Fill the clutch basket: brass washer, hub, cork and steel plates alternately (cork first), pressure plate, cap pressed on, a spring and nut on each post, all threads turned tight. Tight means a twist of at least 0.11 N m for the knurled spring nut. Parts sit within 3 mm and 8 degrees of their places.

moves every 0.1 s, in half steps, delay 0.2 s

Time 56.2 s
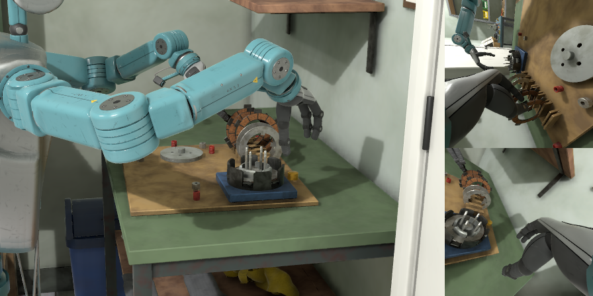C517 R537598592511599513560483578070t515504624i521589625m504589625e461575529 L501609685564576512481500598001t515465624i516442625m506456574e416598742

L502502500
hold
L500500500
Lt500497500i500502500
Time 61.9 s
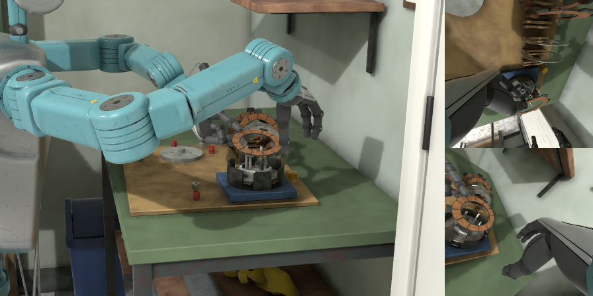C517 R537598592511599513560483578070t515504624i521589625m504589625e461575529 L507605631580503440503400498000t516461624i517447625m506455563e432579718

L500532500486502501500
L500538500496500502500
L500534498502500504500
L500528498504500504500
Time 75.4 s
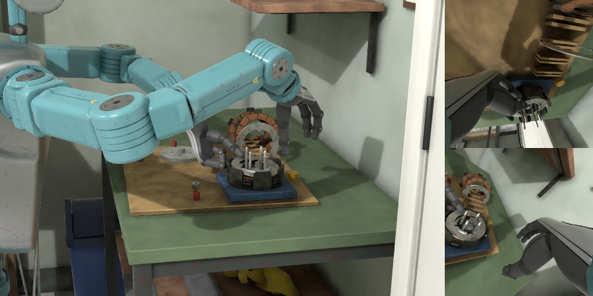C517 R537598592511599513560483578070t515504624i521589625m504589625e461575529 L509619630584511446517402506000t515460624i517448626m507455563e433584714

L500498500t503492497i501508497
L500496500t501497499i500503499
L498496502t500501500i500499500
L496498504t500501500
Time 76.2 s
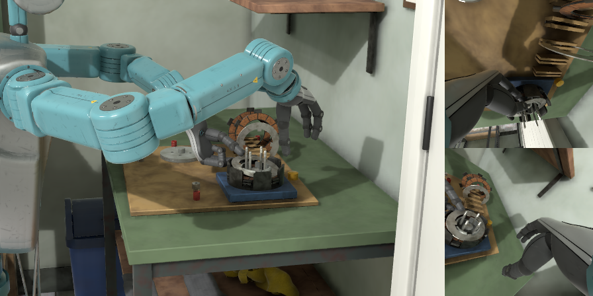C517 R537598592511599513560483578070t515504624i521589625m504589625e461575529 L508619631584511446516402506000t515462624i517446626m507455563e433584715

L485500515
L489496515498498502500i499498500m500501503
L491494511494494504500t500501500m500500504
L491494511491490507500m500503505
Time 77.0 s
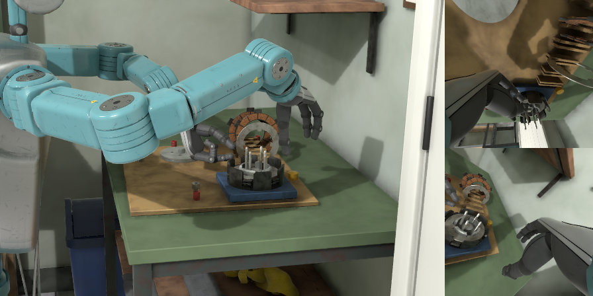C517 R537598592511599513560483578070t515504624i521589625m504589625e461575529 L503618637587511452521403515000t515464624i516442626m507458569e430585722

L494490523475476518500m500499502
L494490523477476518500
L494490523477476518500
L496490524475474516500
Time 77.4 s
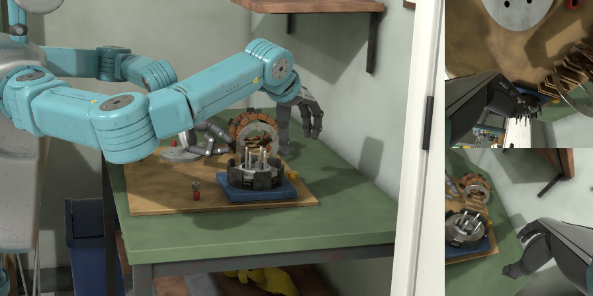C517 R537598592511599513560483578070t515504624i521589625m504589625e461575529 L501615643593516466529411536000t515464624i516442626m507457573e428587726

L496490524477474516500
L496490524477476516500
L496488524475476516500
L496490524477476518500
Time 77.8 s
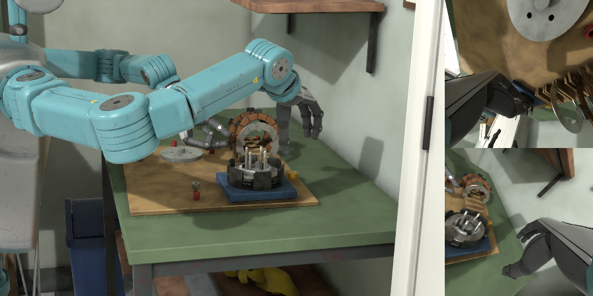C517 R537598592511599513560483578070t515504624i521589625m504589625e461575529 L500614649595524481531424557000t515464624i516442626m507456574e426589729

L498490524477476518500
L498490524475476518500
L498490526477476516500
L498490526477476516500
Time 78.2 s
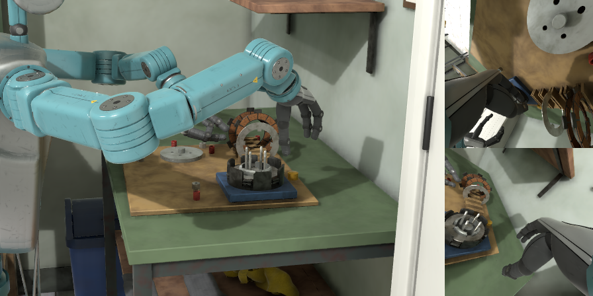C517 R537598592511599513560483578070t515504624i521589625m504589625e461575529 L499612654594534493528439574000t515464624i516442626m507456574e425591732

L498490524477476518500
L498490524477474518500
L500490526477474516500
L500490528475476516500
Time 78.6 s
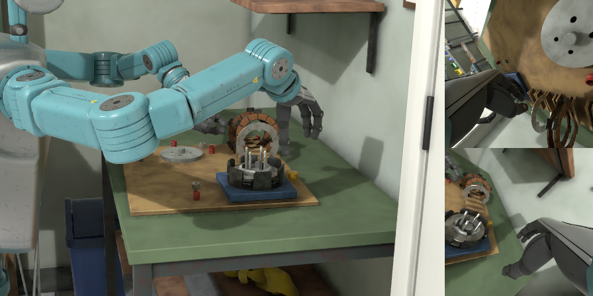C517 R537598592511599513560483578070t515504624i521589625m504589625e461575529 L499610660590544501521454586000t515464624i516442626m507456574e423592735

L500490528475476518500
L500490526477476518500
L500490526477476516500
L500490526477476516500
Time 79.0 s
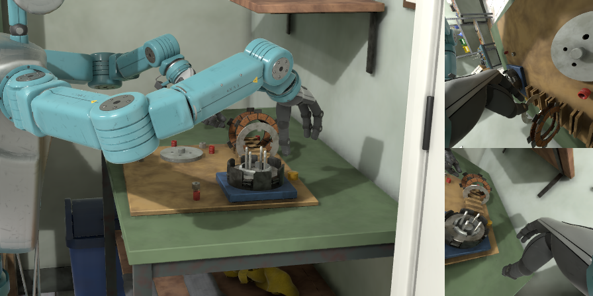C517 R537598592511599513560483578070t515504624i521589625m504589625e461575529 L498608666582557508509473596000t515464624i516442626m507456574e421594737

L500490528477476518500
L500490526477476516500
L500492520483482511500
L499496512491488507500
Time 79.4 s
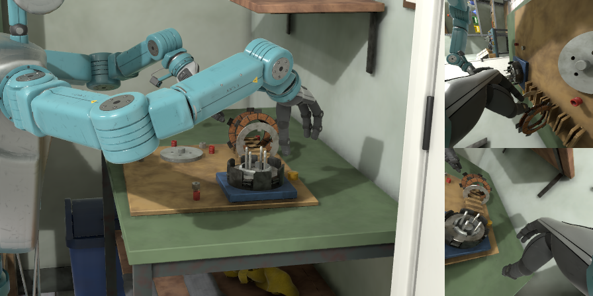C517 R537598592511599513560483578070t515504624i521589625m504589625e461575529 L498606672570570512491492599000t515464624i516442626m507456574e419595739

L501498506496494504500
hold
hold
hold
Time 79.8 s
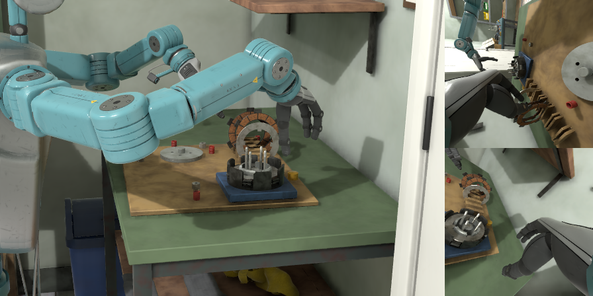C517 R537598592511599513560483578070t515504624i521589625m504589625e461575529 L498605676564576512482500598000t515464624i516442626m507456574e418595740

hold
hold
hold
L500500498
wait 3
L510512503
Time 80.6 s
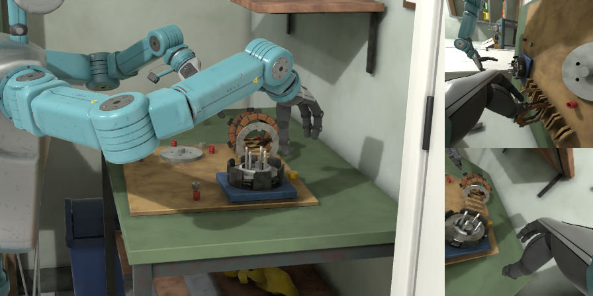C517 R537598592511599513560483578070t515504624i521589625m504589625e461575529 L498605675564576512482500598000t515464624i516442626m507456574e419595740

L523522506498500500500
L525524506
L520518504
L514514503
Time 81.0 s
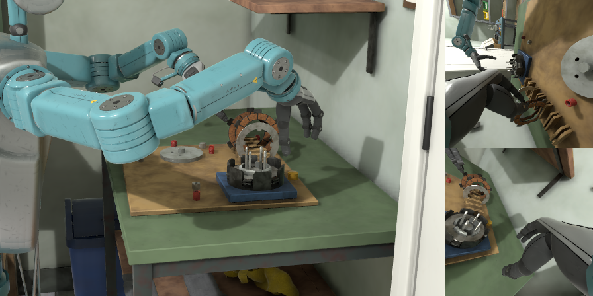C517 R537598592511599513560483578070t515504624i521589625m504589625e461575529 L501608676564576511482501598000t515464624i516442626m507456574e419596739

L510510501
L506504501
hold
hold
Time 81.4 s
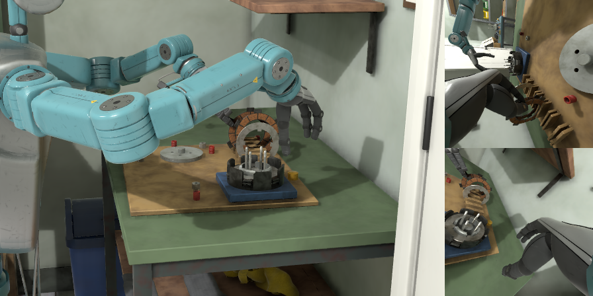C517 R537598592511599513560483578070t515504624i521589625m504589625e461575529 L504611677564576511482501598000t515464624i516442626m507456574e419597738

Lt500498500i500504500
Lt500496500i501506500
Lt500496500i501507499
Lt500496500i501505499
Lt500499499
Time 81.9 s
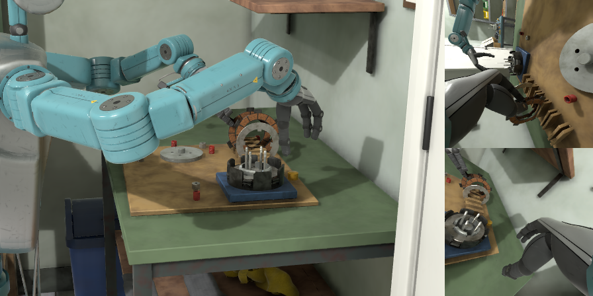C517 R537598592511599513560483578070t515504624i521589625m504589625e461575529 L504611677564576511482501598000t515462624i516445626m507456574e419597737

Lt501494498i501507498m500500498
Lt501490497i502512496m500500497
Lt501489496i502512495m500500497
Lt501489496m500500497
Lm500500497
Lm500500497
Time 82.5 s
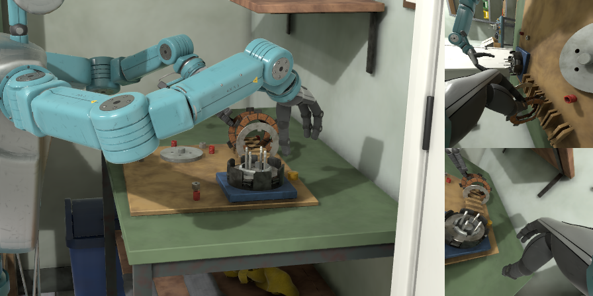C517 R537598592511599513560483578070t515504624i521589625m504589625e461575529 L504611677564576511482501598000t515461624i517448626m507456572e419597737

L500494500i502512496m500500497
L500484500
L500470498m500500497
L498460498
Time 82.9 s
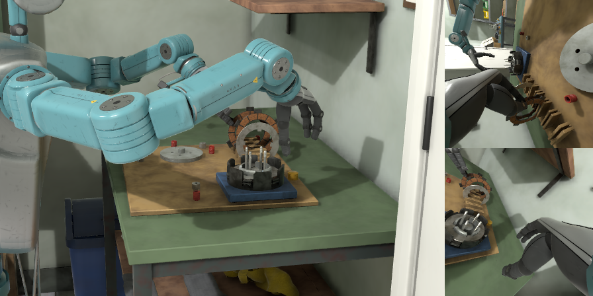C517 R537598592511599513560483578070t515504624i521589625m504589625e461575529 L504610677564576511482501598000t515461624i516448626m507456567e420597737

L494454499m500500497
L488452499
L476450496
L461448493t501489496m500499499
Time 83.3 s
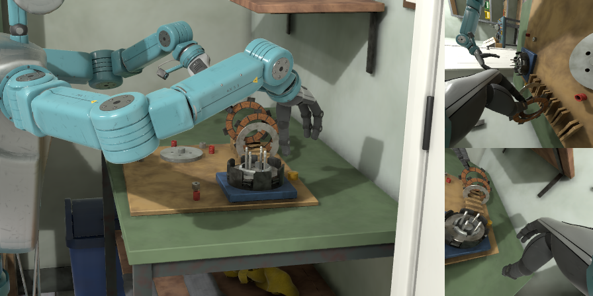C517 R537598592511599513560483578070t515504624i521589625m504589625e461575529 L503602676564576511482501598000t515461624i517448626m507456564e421593737

L453446492502502498500
L451446490506506496500e491466517
L453456490511512493500
L459464491517516489500
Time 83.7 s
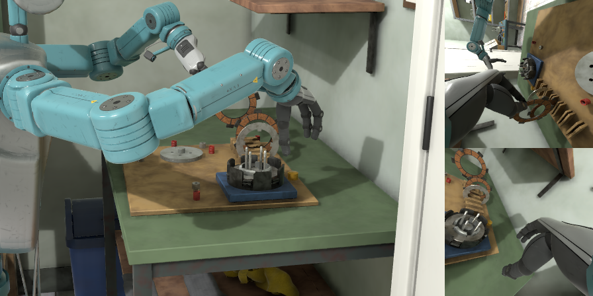C517 R537598592511599513560483578070t515504624i521589625m504589625e461575529 L495590675565575511483500599000t515461624i517448626m507455563e420587739

L467468491521520484500
L471472488523522484500
L474474482523522482500
L482478475525522482500
